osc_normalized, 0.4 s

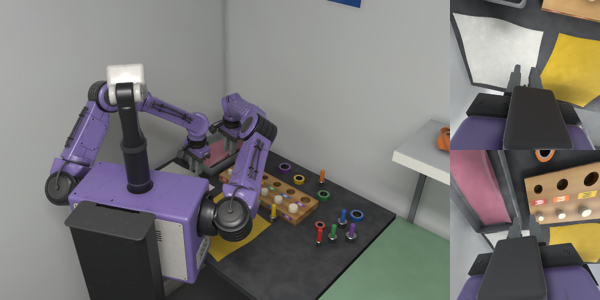R 634 -77 115, 6 9 -99, -48 -87 -11, 20. L 478 8 115, 6 10 -99, -48 -87 -11, 20. Base. Camera -809 -491 1159, 79 24 -57, 28 -96 -2

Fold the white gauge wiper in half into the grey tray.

[0.000, 0.000, 0.000, 0.000, 0.000, 0.000, 0.57, 0.000, 0.000, 0.000, 0.000, 0.000, 0.000, 0.57, 0.008, 0.000, 0.000]
